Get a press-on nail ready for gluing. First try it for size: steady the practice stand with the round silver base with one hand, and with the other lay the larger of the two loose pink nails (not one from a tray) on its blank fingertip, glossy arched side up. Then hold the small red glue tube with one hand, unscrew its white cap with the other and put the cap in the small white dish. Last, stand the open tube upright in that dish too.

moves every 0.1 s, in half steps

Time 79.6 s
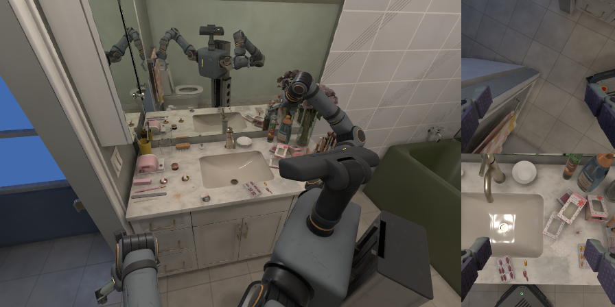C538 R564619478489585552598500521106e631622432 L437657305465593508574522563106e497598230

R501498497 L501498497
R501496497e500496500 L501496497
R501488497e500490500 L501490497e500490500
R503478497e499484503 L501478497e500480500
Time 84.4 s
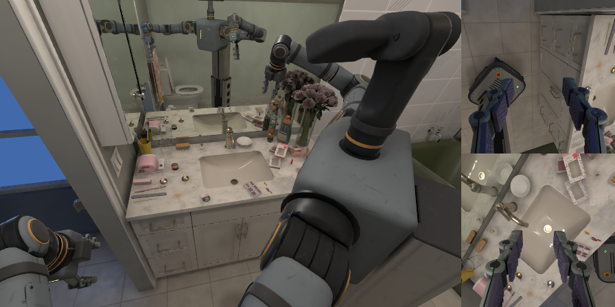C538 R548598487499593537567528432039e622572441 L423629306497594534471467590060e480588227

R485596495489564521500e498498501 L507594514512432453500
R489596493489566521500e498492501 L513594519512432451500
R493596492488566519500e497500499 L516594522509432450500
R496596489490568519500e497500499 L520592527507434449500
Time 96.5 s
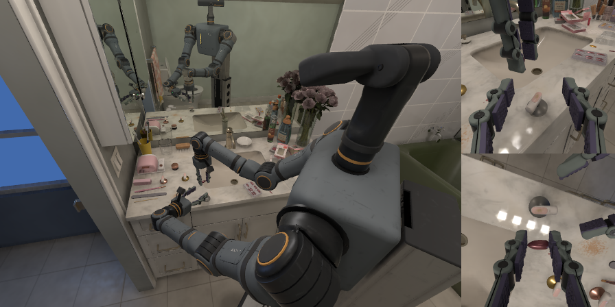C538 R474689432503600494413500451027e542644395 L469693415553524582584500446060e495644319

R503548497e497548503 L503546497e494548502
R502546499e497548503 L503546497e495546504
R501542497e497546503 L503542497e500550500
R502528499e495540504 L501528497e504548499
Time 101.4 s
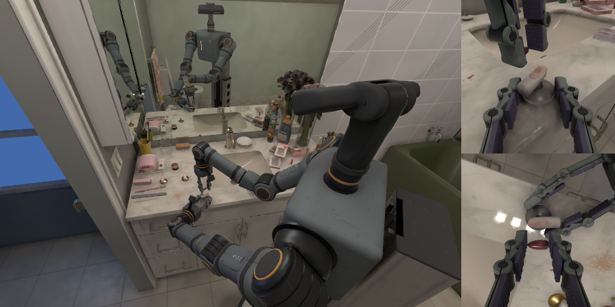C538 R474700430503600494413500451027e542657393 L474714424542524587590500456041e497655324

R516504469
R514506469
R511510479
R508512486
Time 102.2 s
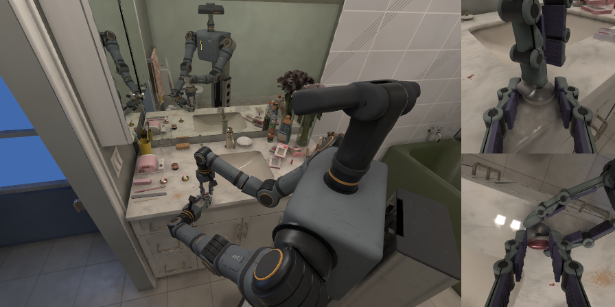C538 R477703425504600494414500450027e545660388 L474714424542524587590500457041e497655324

hold
hold
hold
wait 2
R501494497
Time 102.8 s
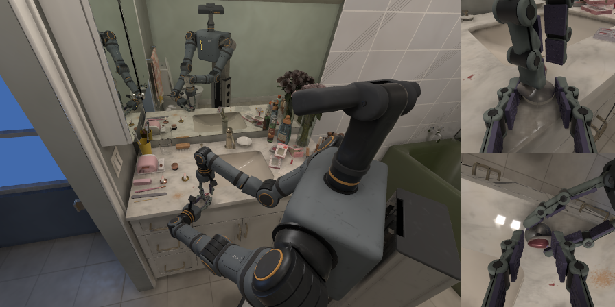C538 R477703425504600494414500450035e545660388 L474714424542524587590500457041e497655324

R499490498
R496480501
R493472505
R486464509
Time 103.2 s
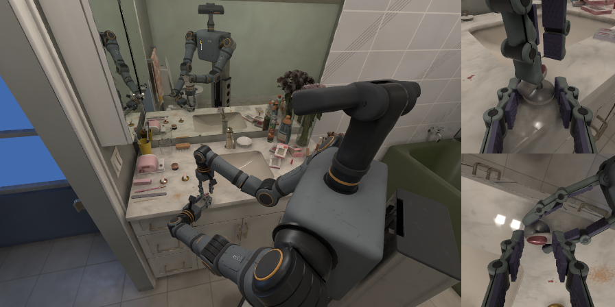C538 R477701425504600494414500450035e544659389 L474713424542524587590500456041e497655324

R483462513
R483468511
R488476509
hold
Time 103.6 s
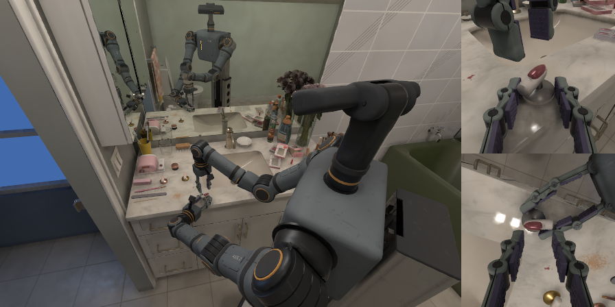C538 R473696427504600494414500450035e541656391 L474714424542524587590500456041e497655324

R498492501
hold
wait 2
L503496497500500500525
hold
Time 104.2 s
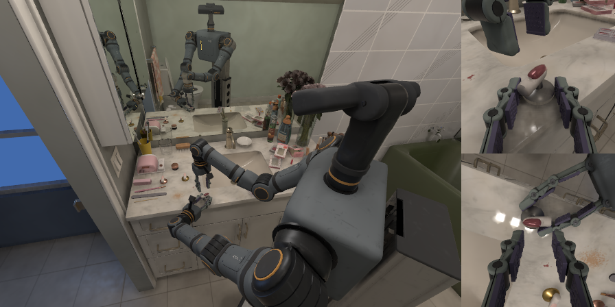C538 R473695428504600494414500450035e540656392 L474714424542524587590500456041e497655324

hold
hold
hold
hold
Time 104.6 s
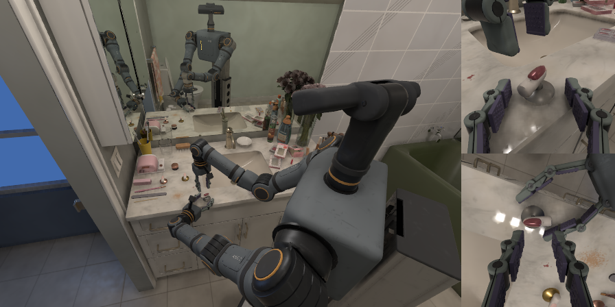C538 R473695428504600494414500450035e540656392 L475714424542524587590500456066e497655324

L500496496
L498494490
L496492482500502500500
L490486472500506500500
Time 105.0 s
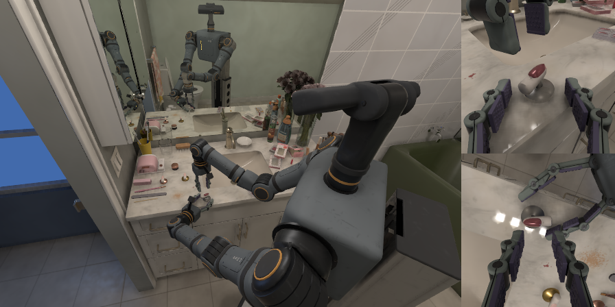C538 R473695428504600494414500450035e540656392 L474713422543524587590500456066e497656323

L485476465500508500500
L480462463500510500500
L480456463500510500500
L483456470502510499500
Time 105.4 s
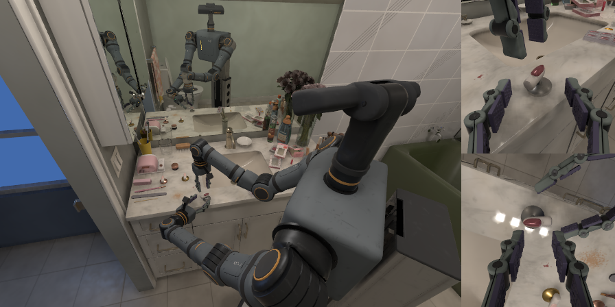C538 R473695428504600494414500450035e540656392 L470707416547525584587500451066e498659319

L490466478
L495478487
L500488494500502500500
hold
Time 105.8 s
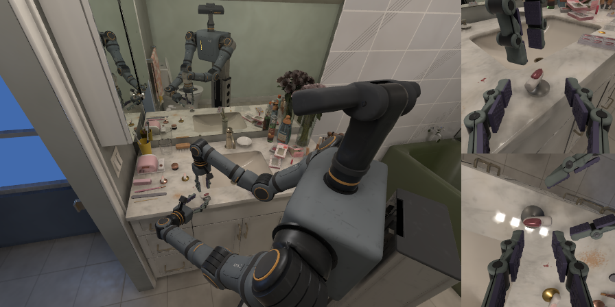C538 R473695428504600494414500450035e540656392 L469704414549524583586500449066e498660317

hold
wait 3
L502498499
L500498500
hold
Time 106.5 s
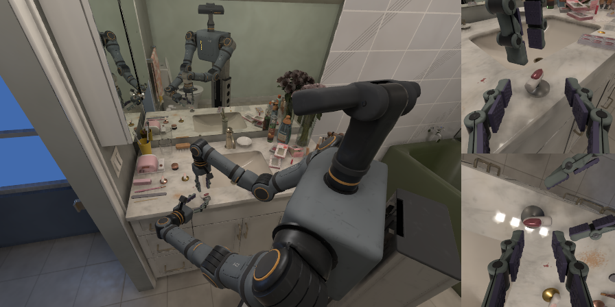C538 R473695428504600494414500450035e540656392 L469704414550524583586500449066e498659317

hold
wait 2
R502494499 L503494497
R502482499e498482501 L504482499e494480502
R502466499e498466501 L504466499e494462502
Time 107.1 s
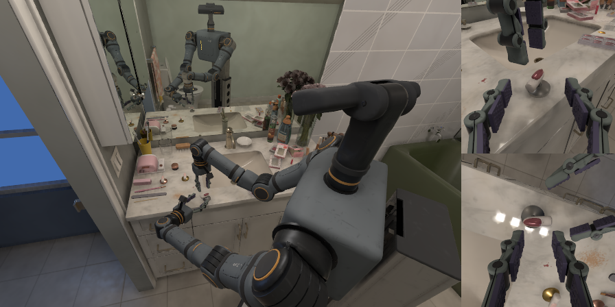C538 R473694428504600494414500450035e540655392 L469704414550525583586500449066e498659317

R501448497e498450501 L502446499e495448504
R503436497e496444501 L503434497e500450500
R503436497e496444501 L503436497e500448500
R502440499e497444503 L503440497e496446501
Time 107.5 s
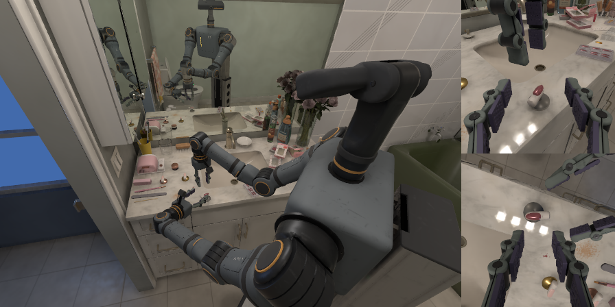C538 R473684428503600494414500450035e540647392 L469694415550524583586500449066e499651317

R502446499e497444503 L503448497e492444503
R500448500e497446503 L501448497e492444503
R501448497e496446501 L501448497e492444503
R501450497e498448501 L501448497e492444503
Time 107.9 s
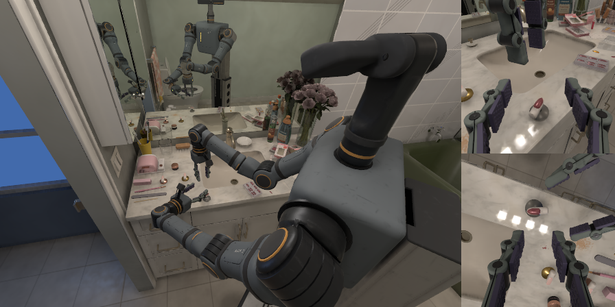C538 R473675428504600494414500450035e540637392 L469685415550524583586500449066e499642317

R503458497e500448500 L503456497e489440504
R502472499e501462502 L503472497e488452507
hold
hold
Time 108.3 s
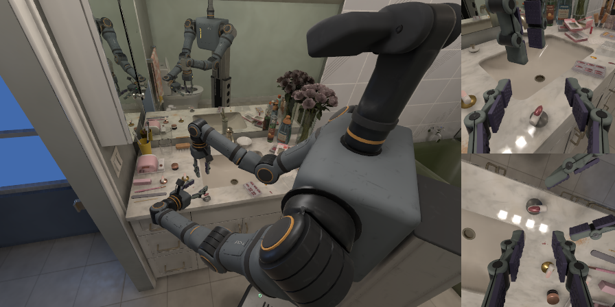C538 R473670428503600494414500450035e540631392 L469679414550524583586500449066e498634318

hold
hold
R503496497
R503498497500500500495
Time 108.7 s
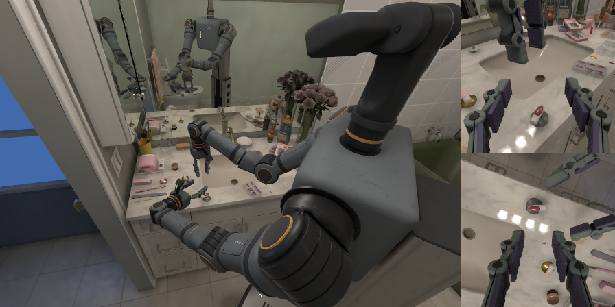C538 R473670428503600494414500450035e540631392 L469680414550524583586500449066e498634318

R510504505500504500500
R519512517500508500500
R537524536500520500500
R554536555498530501500
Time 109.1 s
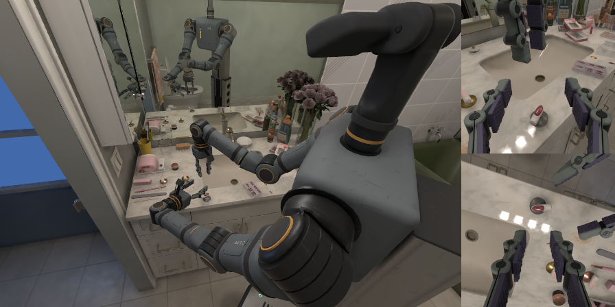C538 R475672430503600493411500454030e543632394 L469679414550524583586500449066e498634317

R573546571498540501500
R585550580498544501500
R593548579498548501500
R597544577498550501500
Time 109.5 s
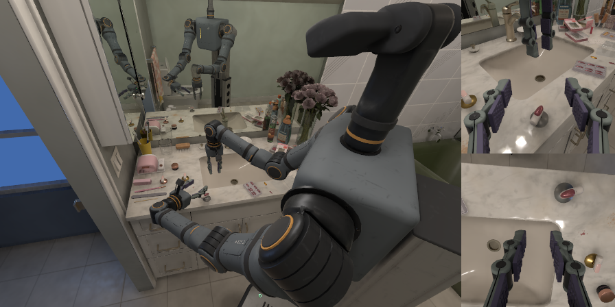C538 R488681444501600492402499478030e554636403 L469679415550525583586500449066e498634317

R600538574497550499500
R602534573497550499500
R607530570497550499500
R610526566497552499500
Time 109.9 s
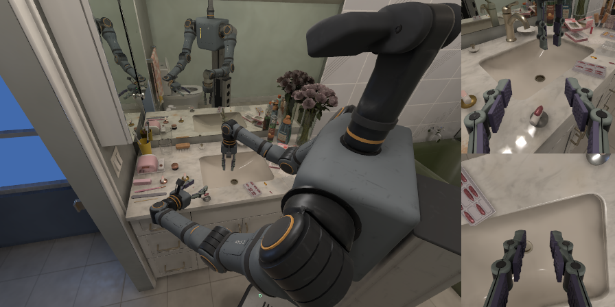C538 R506688458499599490400500509030e570637413 L469679415550525583586500449066e498634317

R612522561499554498500
R615520558499556496500
R617518553496556495500
R620514550496558495500
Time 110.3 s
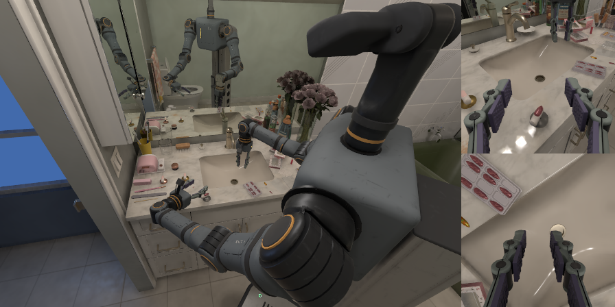C538 R525692469497599489409502541030e587634420 L469679415550525583586500449066e498634318

R624512546496560495500
R625510544498564494500
R625508539495566493500
R626506535495568493500
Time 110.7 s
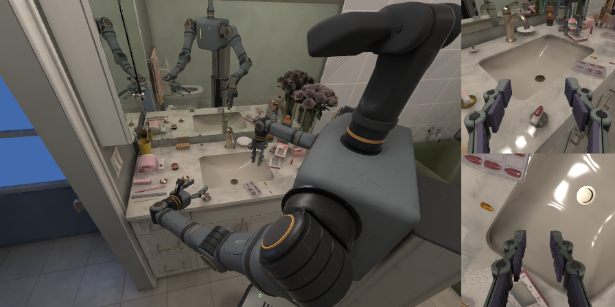C538 R547694478496599488431506572030e604626426 L469679415550525583586500449066e497634318

R628506534497572491500
R629504533498574490500
R628500534500578489500
R628496534500578489500
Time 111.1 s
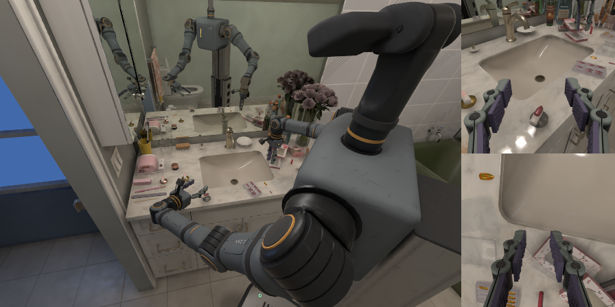C538 R566696485496599488464510593030e618615430 L469679415550524583586500449066e497634318

R626492535503582490500
R627490539505582490500
R621484541509582488500
R614480543511580490500
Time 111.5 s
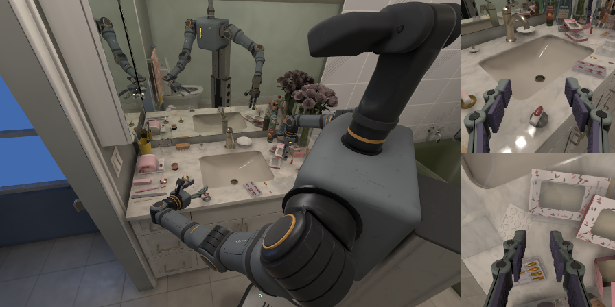C538 R590695493497600492520508598030e626601433 L469679415550524583586500449066e497634318

R593478538511566490500
R569480530510550492500
R539484518507528495500
hold
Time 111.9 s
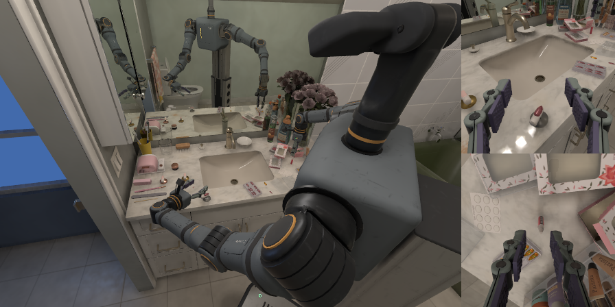C538 R604692500500600499552501586030e627593435 L469679415550525583586500449066e497634318

R506494498502504499500
hold
hold
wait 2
R502496493
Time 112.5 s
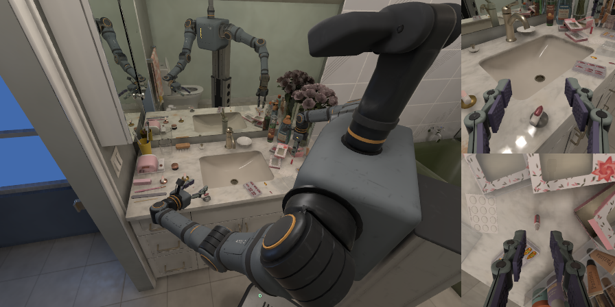C538 R604692501500600500553500585030e627592435 L469679415550525583586500449066e497634318

R501494491
R500492489
R501492491
R502494493
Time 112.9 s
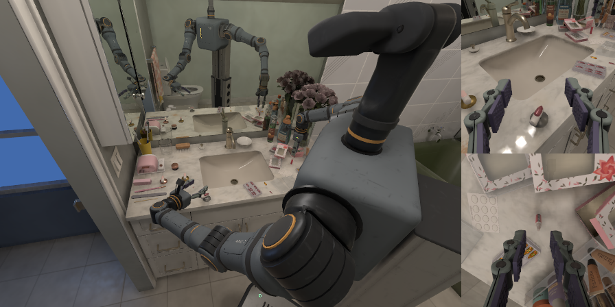C538 R604692500500600500553500585030e627589436 L469679415550525583586500449066e497634318

hold
hold
R503502497
R503512497
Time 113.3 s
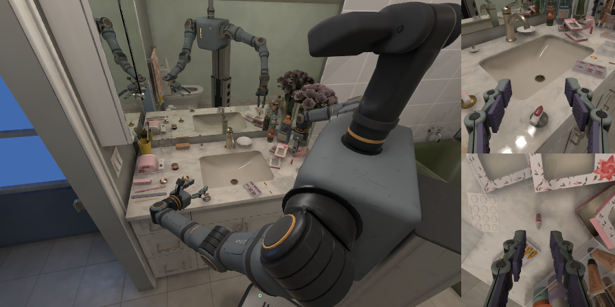C538 R604692500500600500553500585030e627590436 L469679415550525583586500449066e497634318

R503526497
R500536496
R500540496
R499538496
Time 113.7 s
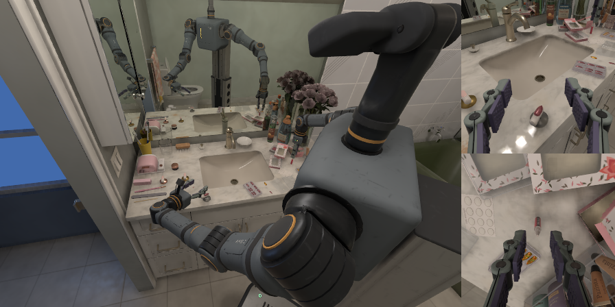C538 R605698500500600499553501585030e626601432 L469679415550525583586500449066e497634317

R499528496
R500518496
R500506496
hold
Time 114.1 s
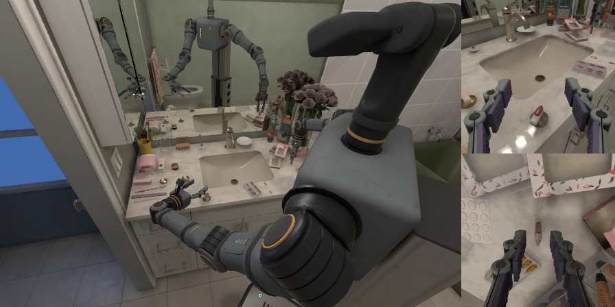C538 R604702500500600499553501585030e624607431 L469679415550525583586500449066e497634317

hold
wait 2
R501496497500500500477
hold
hold
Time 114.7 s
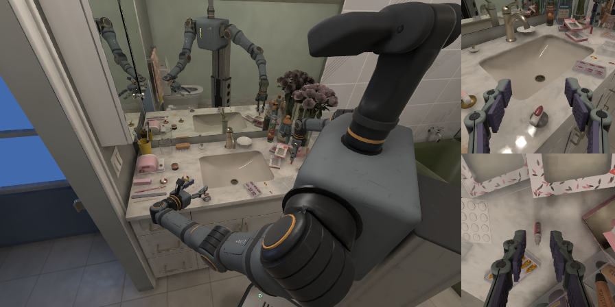C538 R604702500500600499553500585030e624607431 L469679415550525583586500449066e497634318

hold
hold
hold
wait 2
R500496496502500499497
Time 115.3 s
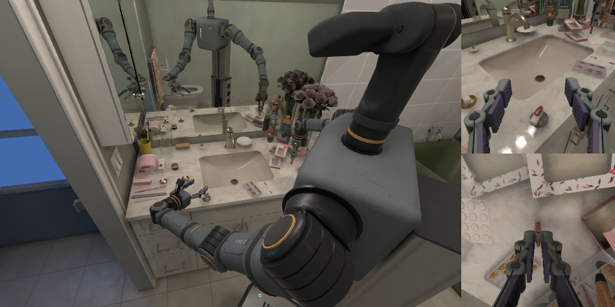C538 R604702500500600499553500585008e624607431 L469679415550525583586500449066e497634318

hold
hold
hold
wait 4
R501498497
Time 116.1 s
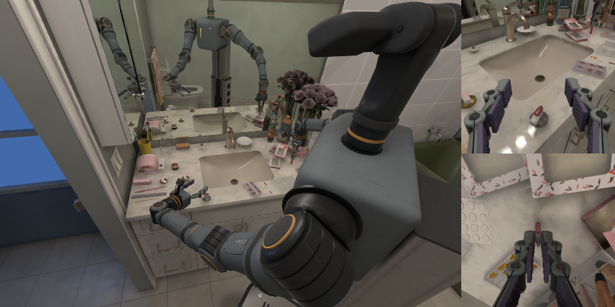C538 R604702500501600500553500585007e624607431 L469679415550525583586500449066e497634318

hold
hold
hold
R501488497
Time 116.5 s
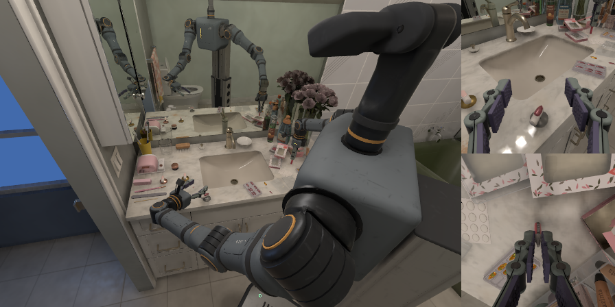C538 R604702500501600500553500585007e624607431 L469679414550525583586500449066e497634318

R501478497
R501464497
R500454496
R502456495
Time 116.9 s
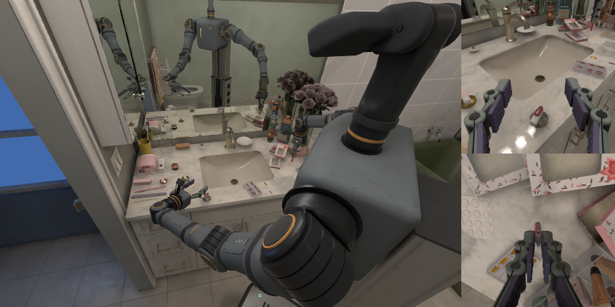C538 R604697501501600500553499585007e626601432 L469679415550524583586500449066e497634318

R500464496
R502478495
hold
hold
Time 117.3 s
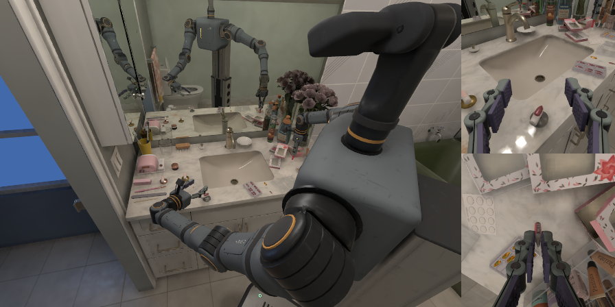C538 R604694501501600500553500585007e627595434 L469679415550525583586500449066e497634318

hold
R487494488497500503500 L499496496500500500464
R467490480491500505500 L494492496
R435486468486500509500 L485488495
R411482460481500511500 L478486493501500502500
